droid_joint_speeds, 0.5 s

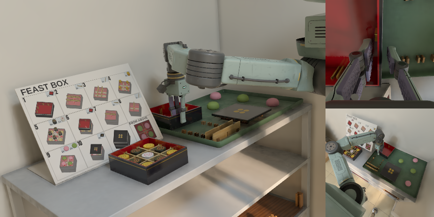R joints -68 101 87 106 -102 -89 57, 696 120 47, 0 0 -100, -100 9 0, 24. Torso joints 618. Base. Camera -222 1027 458, 71 -64 -28, -69 -72 -10

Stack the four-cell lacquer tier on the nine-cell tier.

[0.00, 0.00, 0.00, 0.00, 0.00, 0.00, 0.00, 1.00, 0.000, 0.000, 0.000, 0.000]
